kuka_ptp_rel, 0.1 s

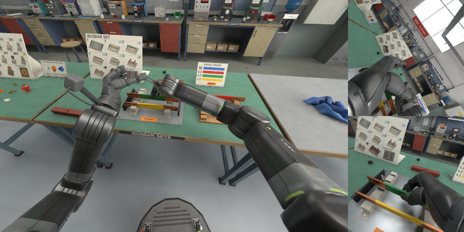R joints 78 11 -71 79 -145 61 -96, 640 80 79, 17 48 -86, 98 -13 12, 1, tips 16 40 125, 21 56 126, 4 55 125, -13 52 122, -27 54 108. L joints 37 21 -25 137 -8 -73 128, 515 119 279, 74 -67 8, -67 -74 6, 96, tips 15 12 123, 21 -106 124, 4 -106 125, -13 -107 122, -28 -104 102. Torso joints 242. Base. Camera 120 -4 479, 67 -5 -74, -6 -100 1

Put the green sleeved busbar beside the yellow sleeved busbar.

R: PTP_REL {A1 -0.33, A2 0.62, A3 -0.25, A4 0.41, A5 0.01, A6 -1.51, A7 -1.03}
R: GRIP(0.4)
